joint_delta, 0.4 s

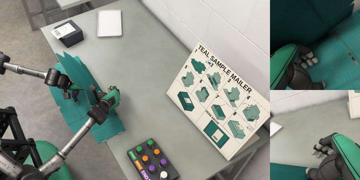R joints 15 31 -19 98 65 -46 35, 520 -98 917, -1 82 -57, 100 -5 -8, 32, tips 16 23 125, 21 70 125, 4 70 126, -12 71 122, -27 73 109. L joints 26 12 -54 102 -3 -84 56, 435 -24 838, -2 -1 -100, -100 0 2, 46, tips 15 -16 124, 21 -77 125, 4 -78 125, -13 -78 121, -27 -80 109. Torso joints 317. Base. Camera 244 -849 1947, 30 53 -79, 86 -51 -1

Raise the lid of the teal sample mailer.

R549446502407494564470527t499483499i500510500m500510500r500510500l500510500 L501495503468520506491511t500500500i503485501m498494503r500500500l500500500 T499 B500500500
